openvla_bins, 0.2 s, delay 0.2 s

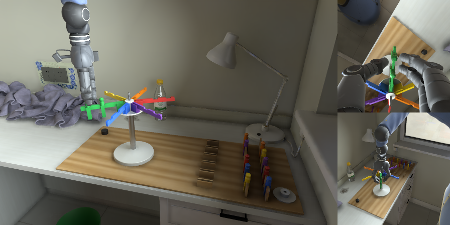R -276 -55 819, -1 89 45, -27 -44 86, 23, tips 0 -24 177, 15 23 178, -15 22 178. Base. Camera 558, -1 -91 -41

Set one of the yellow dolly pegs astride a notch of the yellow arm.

163 126 114 128 119 122 39 128 128 128 128 128 128 128 128 128 128 128 128
